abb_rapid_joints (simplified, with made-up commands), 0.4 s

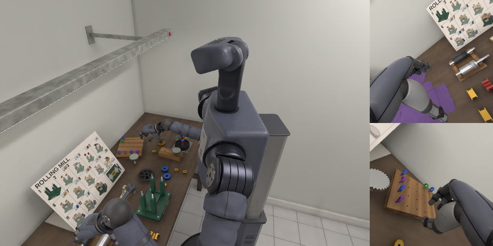R joints -17 18 27 106 20 -41 -7, 439 -502 114, 27 -23 -93, 92 -21 32, 15, tips 15 25 124, 16 68 125, 6 43 74, -10 40 66, -21 39 59. L joints 15 42 -10 131 43 -91 19, 455 239 289, 0 0 -100, -95 30 0, 96, tips 15 12 123, 21 -106 124, 4 -106 125, -13 -107 122, -28 -104 102. Torso joints 844. Base. Camera 190 622 981, -1 -84 -55, -100 0 1
T_ROB_R: MoveAbsJ [-17.0,18.4,27.1,106.1,20.2,-41.4,-6.6], v10, fine, tool0;
T_ROB_R: g_MoveTo 15.3;
T_ROB_R: Set_thumb [15.1,25.5,124.4];
T_ROB_R: Set_index [15.6,68.2,125.4];
T_ROB_R: Set_middle [6.3,43.4,74.2];
T_ROB_R: Set_ring [-9.6,40.3,65.6];
T_ROB_R: Set_little [-21.3,38.9,59.4];
T_ROB_L: MoveAbsJ [15.5,41.7,-9.8,131.2,42.7,-91.4,19.2], v10, fine, tool0;
T_ROB_L: g_MoveTo 96.0;
T_ROB_L: Set_thumb [15.0,12.0,123.1];
T_ROB_L: Set_index [21.1,-105.7,124.2];
T_ROB_L: Set_middle [4.0,-106.2,125.3];
T_ROB_L: Set_ring [-12.5,-106.9,121.5];
T_ROB_L: Set_little [-28.1,-104.4,102.2];
Set_torso [844.0];
Set_base [0.0,0.0,0.0];

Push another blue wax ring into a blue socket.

T_ROB_R: MoveAbsJ [-6.6,11.0,16.9,98.1,-6.1,-36.7,1.7], v300, fine, tool0;
T_ROB_R: g_MoveTo 15.5;
T_ROB_R: Set_thumb [15.2,25.8,124.5];
T_ROB_R: Set_index [15.5,67.6,125.3];
T_ROB_R: Set_middle [6.3,43.6,73.6];
T_ROB_R: Set_ring [-9.7,39.9,65.8];
T_ROB_R: Set_little [-21.1,38.9,59.5];
T_ROB_L: MoveAbsJ [15.4,41.7,-9.8,131.3,42.7,-91.5,19.3], v10, fine, tool0;
